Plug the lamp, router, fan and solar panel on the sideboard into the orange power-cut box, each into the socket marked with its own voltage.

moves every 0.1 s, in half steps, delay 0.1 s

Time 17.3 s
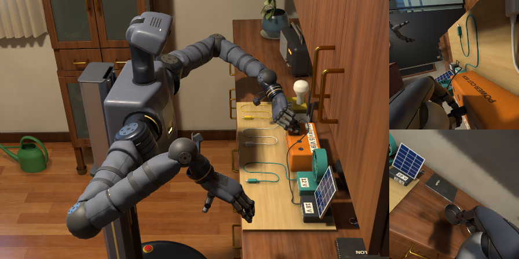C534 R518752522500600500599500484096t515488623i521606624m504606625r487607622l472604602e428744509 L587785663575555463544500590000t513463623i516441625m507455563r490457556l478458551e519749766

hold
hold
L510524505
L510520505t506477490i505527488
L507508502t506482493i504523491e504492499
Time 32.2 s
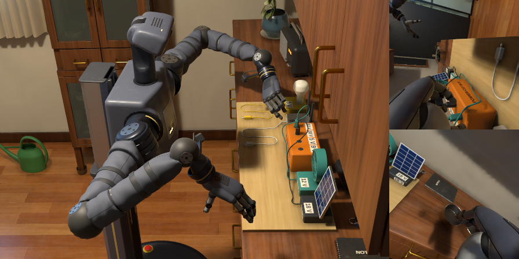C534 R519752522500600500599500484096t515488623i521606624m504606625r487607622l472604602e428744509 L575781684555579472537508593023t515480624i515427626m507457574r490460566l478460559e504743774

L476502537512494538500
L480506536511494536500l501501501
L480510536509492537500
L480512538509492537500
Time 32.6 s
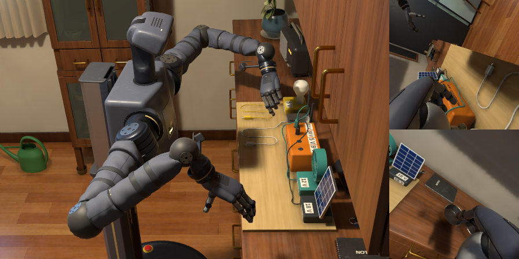C534 R519752522500600500599500484096t515488623i521606624m504606625r487607622l472604602e428744509 L569782692532592480529510595022t515480624i515427626m507457574r490460566l479461560e504743775

L480514538512492538500
L482514537512494538500
L484516536509494537500
L486518536509492537500
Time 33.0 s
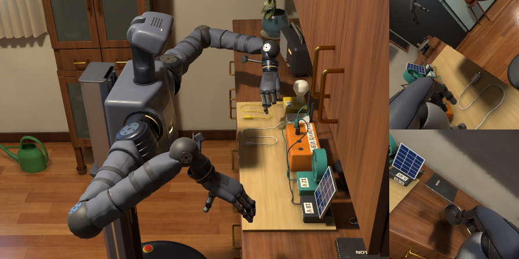C534 R519752522500600500599500484096t515488623i521606624m504606625r487607622l472604602e428744509 L564785701506599488521510597022t515480624i515427626m507457574r490460566l479461560e505743774

L484520536511492536500e513496496
L484522536511492536500
L486524536509492537500
L487528533510494539500
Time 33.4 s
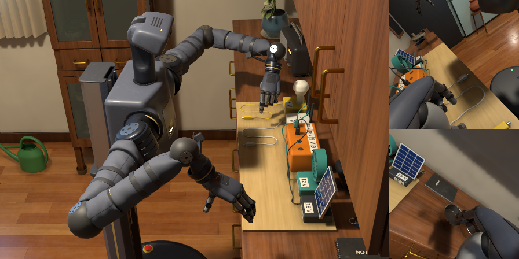C534 R519752522500600500599500484096t515488623i521606624m504606625r487607622l472604602e428744509 L559789709480598495513508599022t515480624i515427626m507457574r490460566l479461560e507743773

L490528535511494536500
L489530533511494536500
L490528528508494533500
L492526521506494527500
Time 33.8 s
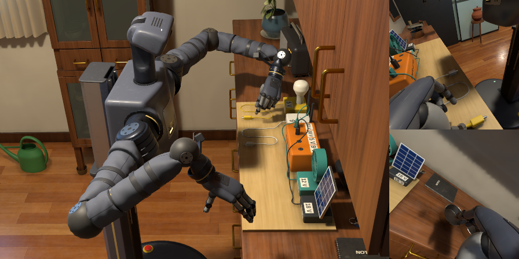C534 R519752522500600500599500484096t515488623i521606624m504606625r487607622l472604602e428744509 L556795716454589500507503600022t515480624i515427626m507457574r490460566l479461560e511745771

L496522514506496519500
L498516507506498513500
L499508503
L500502500501500502500
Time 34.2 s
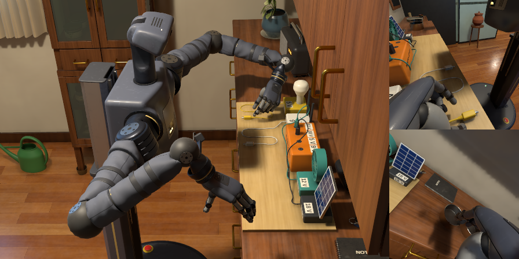C534 R519752522500600500599500484096t515488623i521606624m504606625r487607622l472604602e428744509 L555799719443582502504500600022t515480624i515427626m507457574r490460566l479461560e514747769

L500500500
hold
L498502501t500496500i500505500
L490514501t500495500i500506500
L481526500i500506500
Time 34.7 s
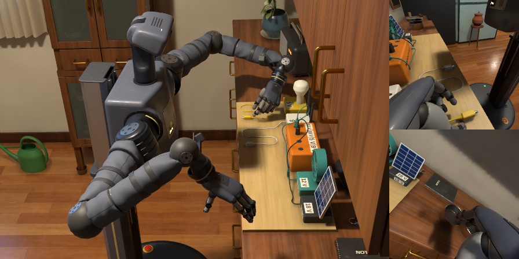C534 R519752522500600500599500484096t515488623i521606624m504606625r487607622l472604602e428744509 L554800719443582502504500600019t515478624i515430626m507457574r490460566l479461560e515747769

L477528499500498500500t500496500i500506500
L481526500t500496500i500506500
L487518500t500496500i500506500
L492512500t500496500i500506500
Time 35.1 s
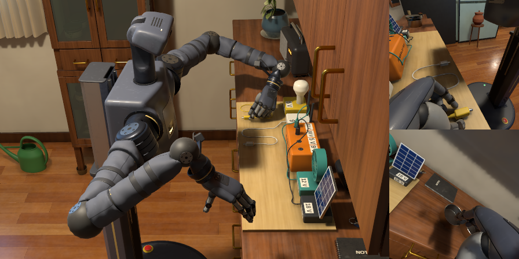C534 R519752522500600500599500484096t515488623i521606624m504606625r487607622l472604602e428744509 L550805719443582502503500600010t515473624i515437626m507457574r490460566l479461560e512748770

L496506501t500496500i501506500
Lt500496500i501507500
L498504501t499495500i501507500
Lt499497499i500504498
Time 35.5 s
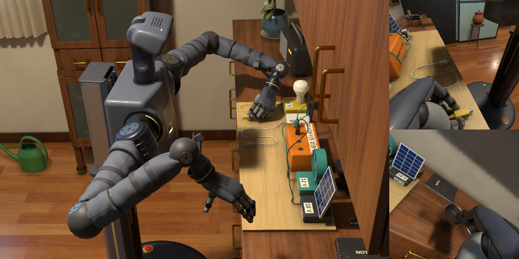C534 R519752522500600500599500484096t515488623i521606624m504606625r487607622l472604602e428744509 L550806719443582502503500600005t516470625i516443627m507457574r490460566l479461560e511748771

Lt500493498i501508497m500500498r500499499l500499498
Lt500489496i502511495m500500497r500500497l500500497
Lt500488496i502512495m500500497l501500497
Lt500487497i502512496m500500497r500500497l501500497
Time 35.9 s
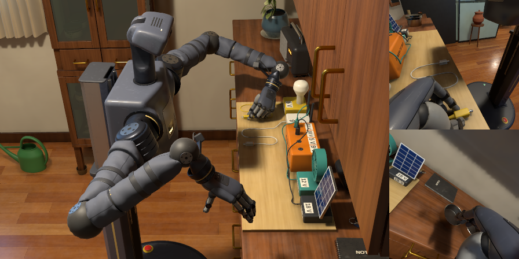C534 R519752522500600500599500484096t515488623i521606624m504606625r487607622l472604602e428744509 L550806719443582502503500600003t516469624i516445626m507456572r491460564l479461558e511748771

L497500499t500485496i502514495m500500497r500500497
L497478497501498496500t500482495i503517494m500500497l500500498
L498452494501498491500t500482494i503517493m500500497r500500497l500500498
L503432489504494480500t501487496i503513495m500500497l500500498
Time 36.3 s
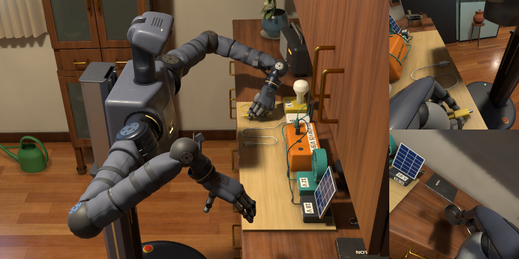C534 R519752522500600500599500484096t515488623i521606624m504606625r487607622l472604602e428744509 L549803718445583502502499600002t515468624i516445626m507456568r491460561l479461555e510748771

L505424482508490470500t501492498i502509497m500500497r499499497l500499498
L508426472508488466500m500500497l500499498
L512430465508488466500m500499498
L514436458508488466500r500498499l500499499
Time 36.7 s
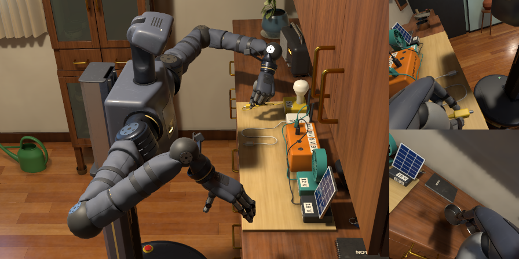C534 R519752522500600500599500484096t515488623i521606624m504606625r487607622l472604602e428744509 L551788714463593503495494600003t515468624i517444626m507456565r490460557l479460552e503743775

L517442453508488466500
L519448446508488464500
Re499500498 L521452441508488464500e513482494
L523458438508488466500
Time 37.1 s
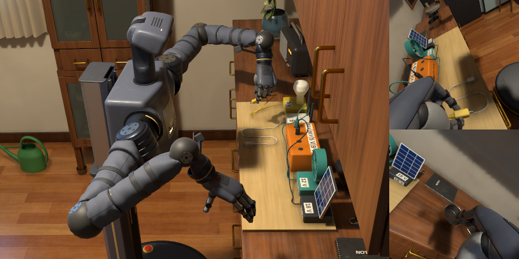C534 R519752522500600500599500484096t515488623i521606624m504606625r487607622l472604602e428744509 L556776703488599507484491598004t515468624i517444626m507455564r490458557l478459552e502740775

L525462438508488466500
L526470435508488464500
L527474433508488464500t502491498
L527478433508488466500i501510496
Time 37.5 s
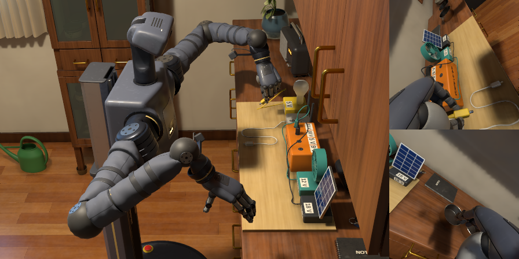C534 R519752522500600500599500484096t515488623i521606624m504606625r487607622l472604602e428744509 L563769690512598514472490596004t515468624i517444626m507455564r490458557l478459552e509737772

L527482431508488466500t502489497i501512496m500500499r500499499
L528488430508488464500t502490497i501510496
L530492430510488463500i501509497
L530496430510488463500t501488497i502511496
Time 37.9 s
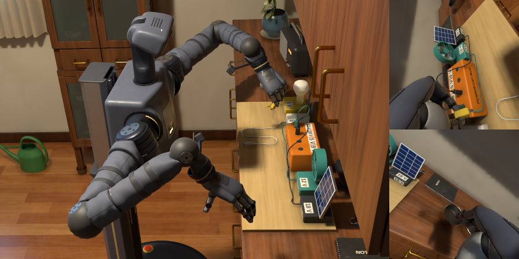C534 R519752522500600500599500484096t515488623i521606624m504606625r487607622l472604602e428744509 L570765676535591522461492592004t517469624i516445626m507455563r490457556l478459551e521734764

L532502429508488464500t501487496i502513495
L533508431508488464500t501485496i503515495e565488421
L533516431510488463500t501484495i503516494l500499499
L534524435510488463500t501482494i503518493
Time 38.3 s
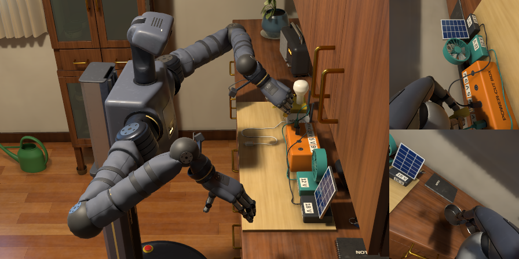C534 R519752522500600500599500484096t515488623i521606624m504606625r487607622l472604602e428744509 L578765661554578532452497588003t517468624i517445626m507455563r490457556l478459551e536731749

L533534439508488466500
L529540453509490468500
L522544470507492475500
L515540487503494484500
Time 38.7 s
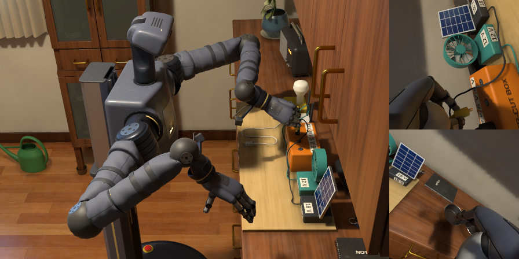C534 R519752522500600500599500484096t515488623i521606624m504606625r487607622l472604602e428744509 L585772650568561541445504584003t517468624i516445626m507455563r490457556l478458551e547734731

L510532497502498493500t501485495i503516494
L504518501t500490497i502510496
Lt499492498i501509497
Ll500500501
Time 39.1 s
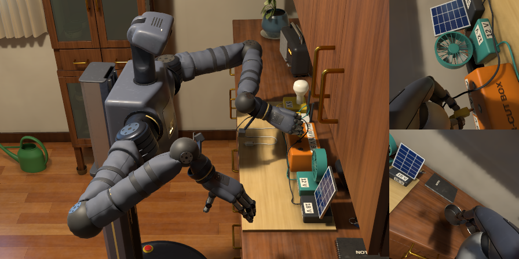C534 R519752522500600500599500484096t515488623i521606624m504606625r487607622l472604602e428744509 L587777649570557543444506583003t517468624i516444626m507455563r490457556l478458551e549739727

hold
Lt500491498r499500501
L500502500503500501500
L501508497511500507500
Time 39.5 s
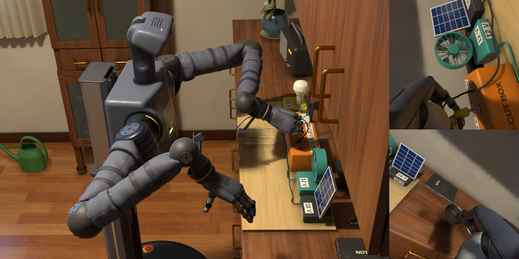C534 R519752522500600500599500484096t515488623i521606624m504606625r487607622l472604602e428744509 L586777649570557543444506583004t516469625i516444626m507455563r490457556l478458551e549739727

L501514496516500512500e507486481
L501514497513500508500
L500512500
L498510501
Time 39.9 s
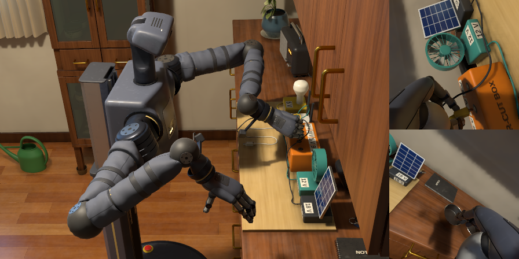C534 R519752522500600500599500484096t515488623i521606624m504606625r487607622l472604602e428744509 L587780648567557548444495583004t516469625i516444626m507455563r489457557l478458552e550737724

L499508503
L501508502
L501508502i502511497m500500501l501501500
Lt500489497i502512496
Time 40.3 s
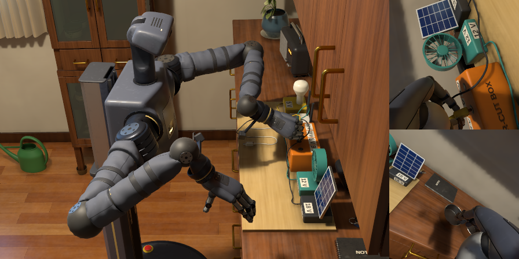C534 R519752522500600500599500484096t515488623i521606624m504606625r487607622l472604602e428744509 L587782648567557548444496583004t516469625i516444626m507455563r489457557l478458552e550738724

L499506503t500487496i502514495m500499500r500500499
Lt501485496i503516494l500500499
L501504502501500502500t501484495i503517493
L501504502t501482494i503519492
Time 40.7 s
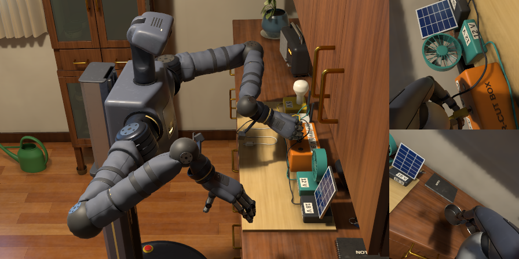C534 R519752522500600500599500484096t515488623i521606624m504606625r487607622l472604602e428744509 L586782648567557548444496583003t515468625i516444626m507455563r490457556l478459551e550739724

Lt502481494i504520492
Lt502478492i505523490
L501506502t503471488i506530485
Lt503470487i506531484
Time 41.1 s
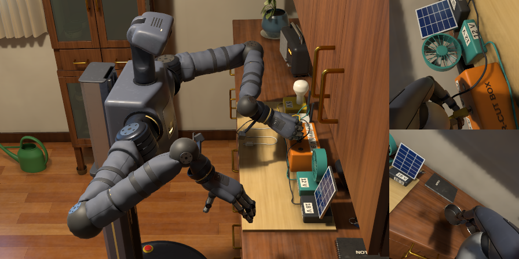C534 R519752522500600500599500484096t515488623i521606624m504606625r487607622l472604602e428744509 L586782648567557548444495583003t515468624i516445626m507454563r490457556l478459551e550738724

L498508501t503470487i506532484
L499510503
L499512504
L500514506
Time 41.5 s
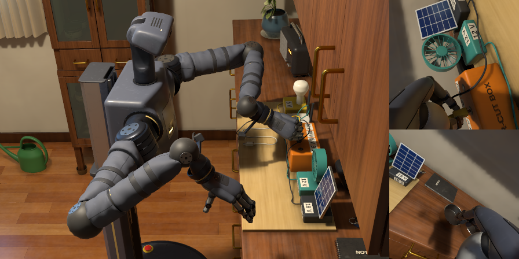C534 R519752522500600500599500484096t515488623i521606624m504606625r487607622l472604602e428744509 L586782648567557548444496583002t514466624i516444627m507454563r490457556l478459551e550739724

L498518507t504470488i506534483
L499520509
L497524511
L498528513
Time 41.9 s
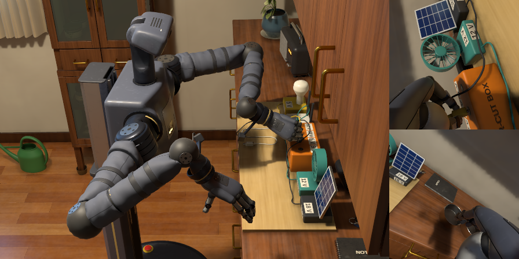C534 R519752522500600500599500484096t515488623i521606624m504606625r487607622l472604602e428744509 L586783649567556548444496583001t512465624i516442627m507454563r490457556l478459551e550740724

L500530513t506471487i507537482
L500526513
L500524513
hold
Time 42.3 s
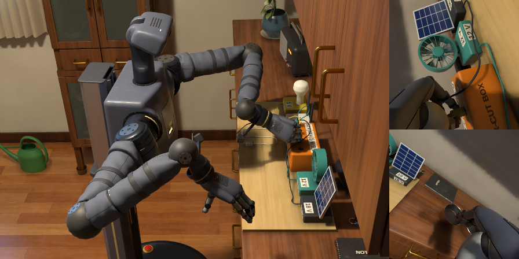C534 R519752522500600500599500484096t515488623i521606624m504606625r487607622l472604602e428744509 L585785649568556547445497583001t510463623i515441627m507454563r490457556l478459551e550741725

hold
L506508506t508475490i507535484m500500499
L509496501t507480493i505531488
L508492500t506483495i505526490
L508490500t505485496i504523492
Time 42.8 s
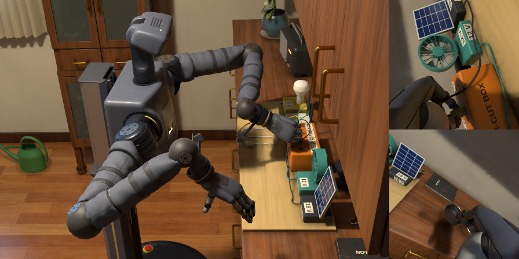C534 R519752522500600500599500484096t515488623i521606624m504606625r487607622l472604602e428744509 L586784649567557548444496583001t512465624i516442627m507454562r490457556l478459551e550741725

Lt504485496i503520493
Lt503485496i503517494
Lt502485496
Lt502485496i502514495
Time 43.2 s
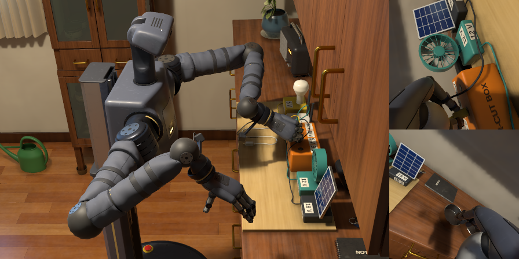C534 R519752522500600500599500484096t515488623i521606624m504606625r487607622l472604602e428744509 L586784648566557548444495583004t514469626i517446626m507455562r490457556l478459551e550740724

Lt502485496i502513496
L501494504t501485496i502512496
Lt501486496m500501501
L503492501
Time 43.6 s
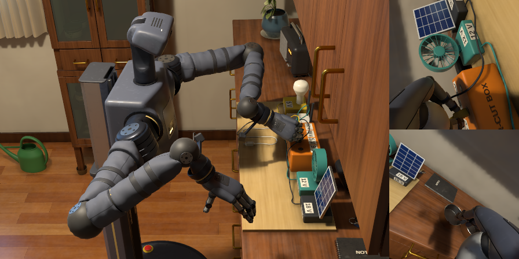C534 R519752522500600500599500484096t515488623i521606624m504606625r487607622l472604602e428744509 L586784648566557548444495583004t515470626i516446626m507455562r490457556l478459551e550740724

Lr500500501l501500501
hold
Li502511496m500500501
hold
hold
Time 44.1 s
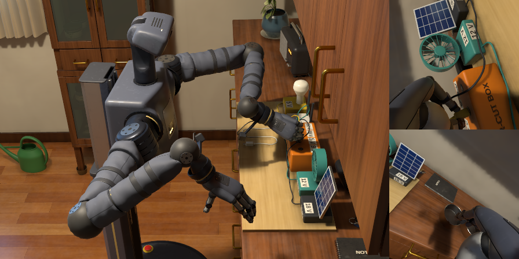C534 R519752522500600500599500484096t515488623i521606624m504606625r487607622l472604602e428744509 L587783648566557548444495583004t516471626i517447626m507456564r490457557l478459552e550740724

L499498503t499493498i500505498
L496498501t499500500i499500500m500500499e501492496
Re500500500 L477486495t500501500i500498501
L459472490497502505500t500502500i500497501
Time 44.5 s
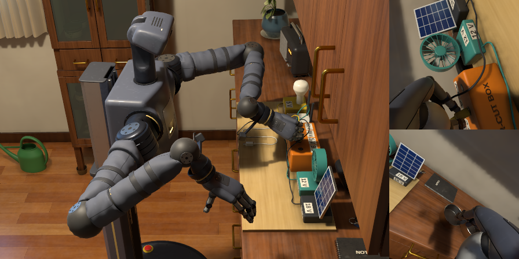C534 R519752522500600500599500484096t515488623i521606624m504606625r487607622l472604602e428744509 L586783648566557548444495583006t516472626i517446626m507455564r490457557l478459552e550739724

L452476494495506518500t500503499i500496500
L459484502492510530500t500506499i499490499m500501503r500500502l500501502
L464494513490512535500t499511499i498482499m500500506r500502503l501502503
L468500518489510537500t499507499i498483499m500501507r500502504l501502503e479490555
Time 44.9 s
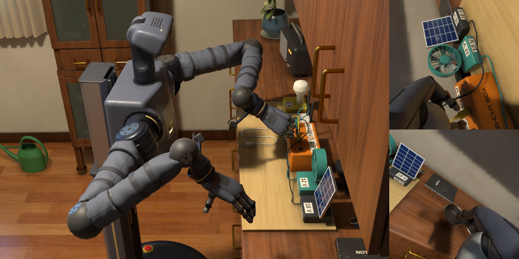C534 R519752522500600500599500484096t515488623i521606624m504606625r487607622l472604602e428744509 L577778647560568542450491586013t516476625i516440627m507456565r490458558l478459553e550737726

L469504522489510537500t499502500i499491499m499500504r500501502l501502503e476496551
L472506524488512535500t500498500m499500505r500500502l501501503
L472510525488512535500r500500502l500500502
L475512529489510537500m500500502r500500502l500500502
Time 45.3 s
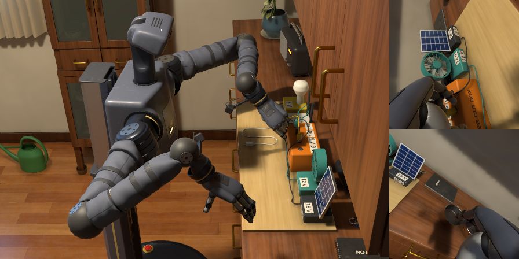C534 R519752522500600500599500484096t515488623i521606624m504606625r487607622l472604602e428744509 L570780651543585531460487591024t515480625i515427626m506457572r490459562l479462557e545736737

L478512530490510537500m500500501r500500502
L480514529490512535500m500500501r500500502l500500502
L480516529488512535500r500500502
L482516529489510537500
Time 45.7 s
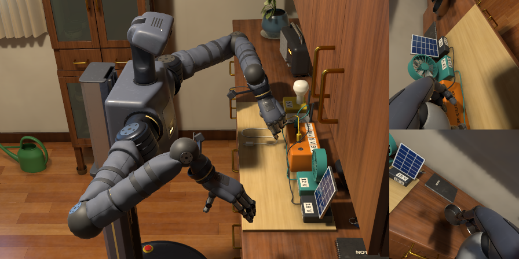C534 R519752522500600500599500484096t515488623i521606624m504606625r487607622l472604602e428744509 L564783657521595521472485595023t515480625i515427626m506457574r490459564l478462559e538739748

L484518530490510537500r500501501
L484520530490512535500
L484522530488512535500
L486522529489512537500
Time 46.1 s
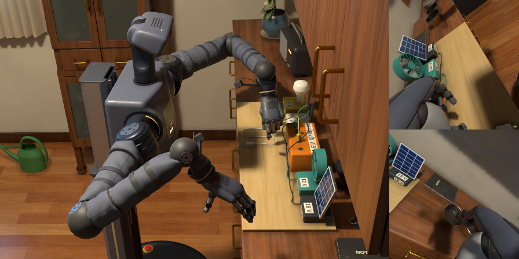C534 R519752522500600500599500484096t515488623i521606624m504606625r487607622l472604602e428744509 L559787663497599513483487598023t515480625i515427626m506457574r490460566l478461559e533743754

L486524529490512537500
L488526529490510535500
L487526527488510535500e490520507
L487526527490512535500e496518501
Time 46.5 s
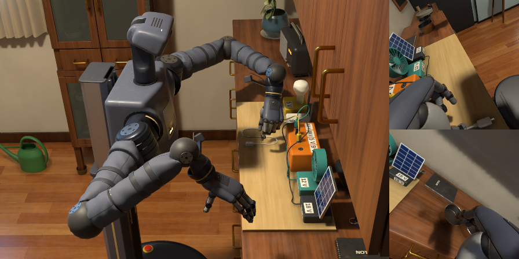C534 R519752522500600500599500484096t515488623i521606624m504606625r487607622l472604602e428744509 L556793669472596506494493600023t515480625i515427626m506457574r490460566l478461559e529748757

L491526524491510532500e499518498
L495526516494508527500
L497520509495506518500
L497514505495504512500
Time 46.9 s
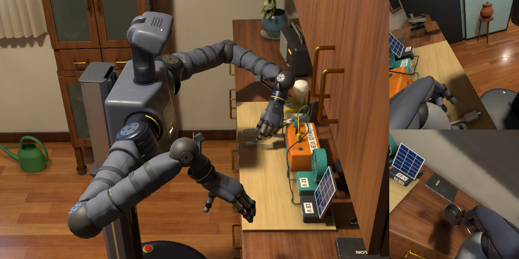C534 R519752522500600500599500484096t515488623i521606624m504606625r487607622l472604602e428744509 L553798673452588502502499600023t515480625i515427626m506457574r490460566l478461559e529752757

L499506503498502507500
hold
hold
hold
L490514501t500494500i500505500
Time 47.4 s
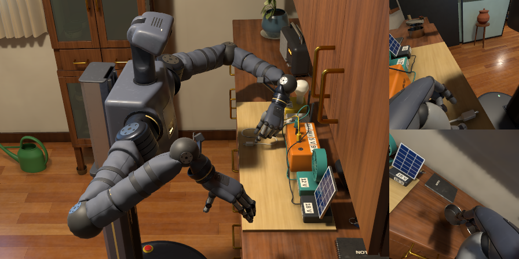C534 R519752522500600500599500484096t515488623i521606624m504606625r487607622l472604602e428744509 L553799674448586502504500600023t515480625i515427626m506457574r490460566l478461559e530754756

L479528500
L477532501t500495500i500505500
L484526501t500495500i500506500
L490520501500502500500t500495500i500506500
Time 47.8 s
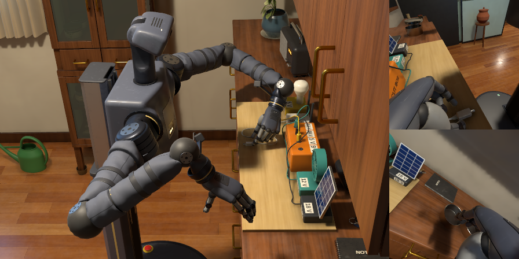C534 R519752522500600500599500484096t515488623i521606624m504606625r487607622l472604602e428744509 L549803674448586502504500600015t515474625i515431626m506457574r490460566l478461559e528755757

L494512500t500495500i500506500
L496506499t499495500i500506500
Lt499495500i500506500
L498504501t499495500i500506500
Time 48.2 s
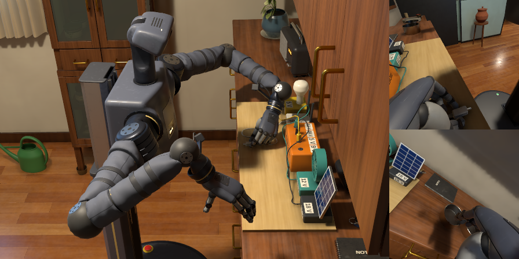C534 R519752522500600500599500484096t515488623i521606624m504606625r487607622l472604602e428744509 L548806674448586502505500600006t516469625i516438626m506457574r490460566l478461559e527756757

Lt499494500i501507500
Lt500495498i501505498
Lt500491496i502509496m500500498r500499498l501499498
Lt500486495i502512495m500500497r500500497
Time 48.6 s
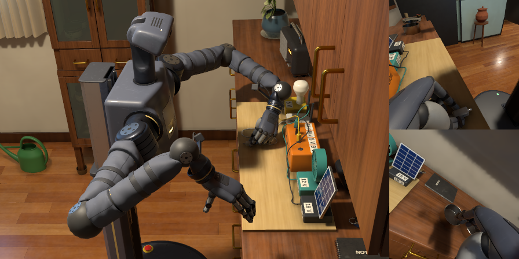C534 R519752522500600500599500484096t515488623i521606624m504606625r487607622l472604602e428744509 L548806674449586502504500600003t516467626i516442627m506456574r490460566l478461559e527756758

Lt500487496m500500497r500500497l501499497
L499500498t500485495i502513495m500500497r500500497
L499484496500498494500t500482494i503516494m500500497r500500497l500500498
L501464491502496487500t500481494m500500497r500500497l500500498
